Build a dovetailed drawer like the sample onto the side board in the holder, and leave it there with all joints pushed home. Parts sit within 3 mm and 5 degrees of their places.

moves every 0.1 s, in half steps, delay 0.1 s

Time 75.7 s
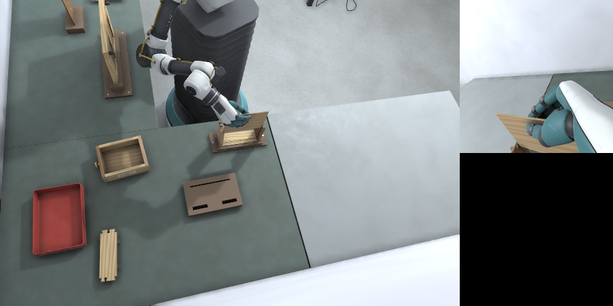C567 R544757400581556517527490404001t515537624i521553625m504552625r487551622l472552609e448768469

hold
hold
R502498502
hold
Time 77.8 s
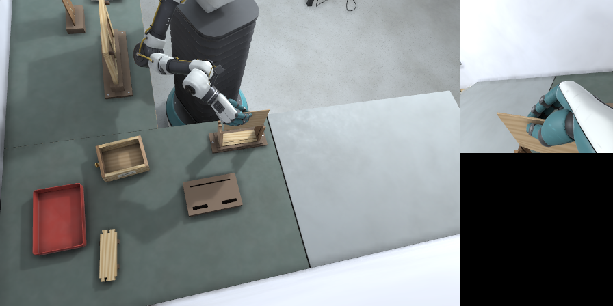C567 R544755400583553517527490404001t515537625i521553625m504553626r488550622l472552609e446767469

R502498500
hold
hold
hold
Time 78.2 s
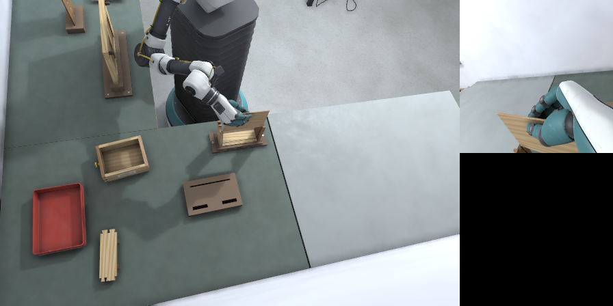C567 R544755400583553517527490404001t515537625i521553625m504552626r488550621l472552609e446767469

R502498502500498498500
R502500502500496496500
hold
R502500502
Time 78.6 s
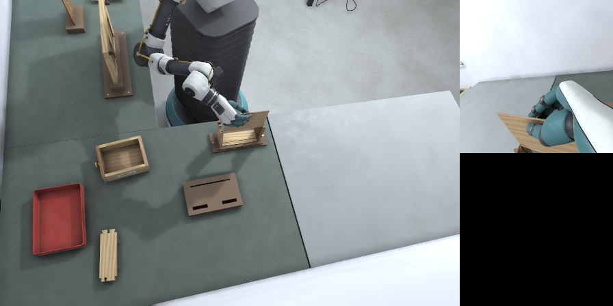C567 R544756400583552519528489405001t515537625i521553625m504552626r488550621l472552609e445766468

R502500502
hold
R502500502
R502500502
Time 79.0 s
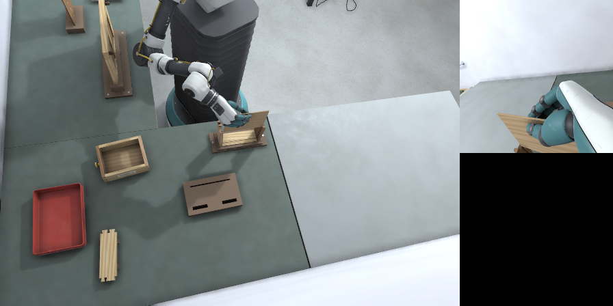C567 R544756400583552519528489405001t515537625i521553625m504552626r488550621l472552609e445766469

R502500502
R502500502t501505498r500501500
R502502502
R502502502
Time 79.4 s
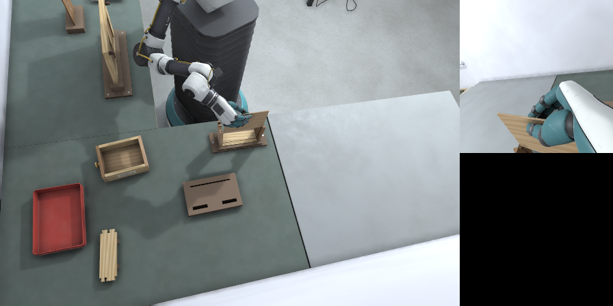C567 R544757400584552519528489405001t515537624i521553625m504553626r488551621l472552609e445766469

R502502502
R502502502
hold
hold
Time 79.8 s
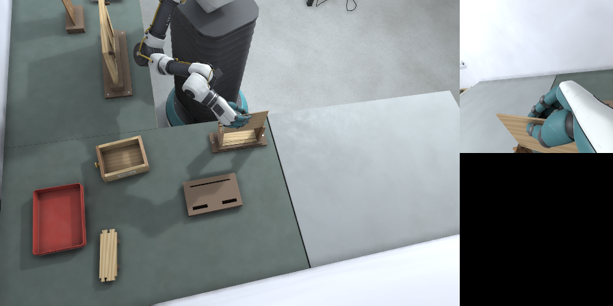C567 R544758400584552519528489405001t515537624i521553625m504553626r488551621l472552609e446767469

hold
R502490502
R502484502
R502480502
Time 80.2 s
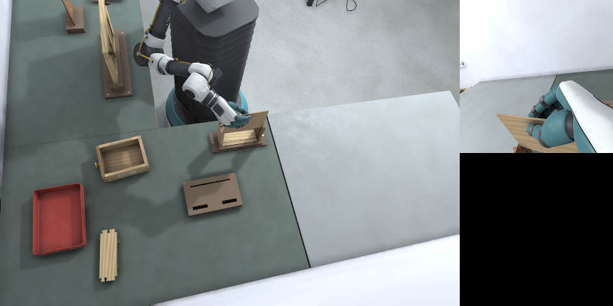C567 R544757400583552519528489405001t515537624i521553625m504553626r488551621l472552609e445766469

R502480502
R502484502
hold
hold
